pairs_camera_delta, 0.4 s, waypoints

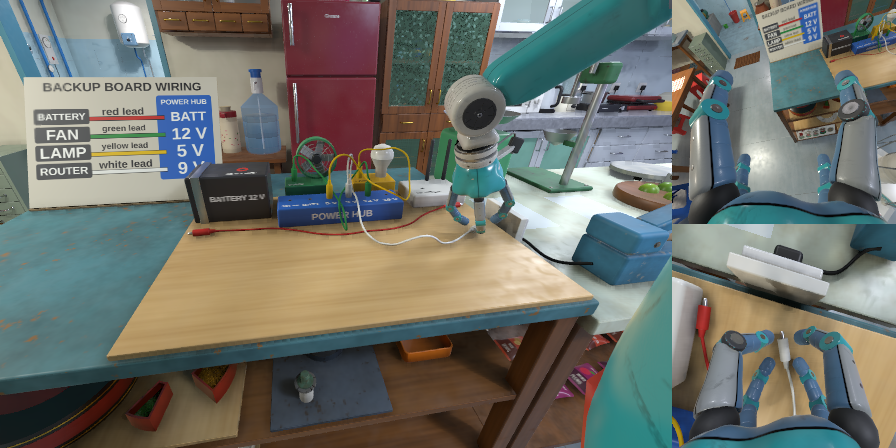R 267 -10 522, 34 73 58, -29 68 -68, 34, tips 0 -24 123, 24 0 123, 0 24 123, -24 0 123. L -448 -66 -212, -15 4 99, 82 -56 15, 126, tips 0 73 123, 73 0 123, 0 -73 123, -73 0 123. Base. Head -44 28. Camera 272, 0 -88 -47

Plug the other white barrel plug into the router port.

R: position x=+1 y=+7 z=+4 rotation rx=+0.0 ry=-6.5 rz=-3.8 grip=+1 thumb thumb_x=+0 thumb_y=+1 thumb_z=+0 index index_x=-1 index_y=+0 index_z=+0 middle middle_x=+0 middle_y=+1 middle_z=+0 ring ring_x=+0 ring_y=+0 ring_z=+0 | L: position x=+0 y=+0 z=+0 | head pan=+0.2 tilt=+0.0
